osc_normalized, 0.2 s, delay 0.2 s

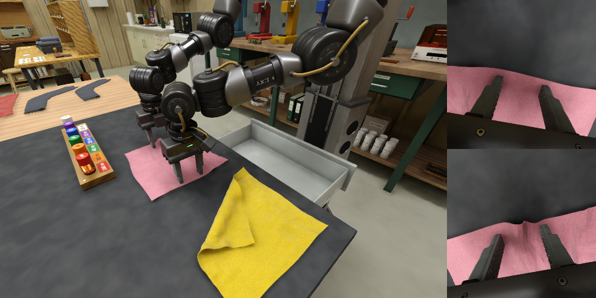R 557 -128 814, 0 -1 -100, -99 -15 0, 50. L 525 78 814, 0 0 -100, 99 15 0, 50. Base. Camera 625 500 1189, -36 -74 -57, -89 45 -2

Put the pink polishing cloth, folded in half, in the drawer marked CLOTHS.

[0.001, -0.003, -0.003, 0.002, 0.003, 0.001, 0.31, -0.002, 0.001, 0.000, 0.000, 0.002, 0.000, 0.33, 0.000, 0.000, 0.000]
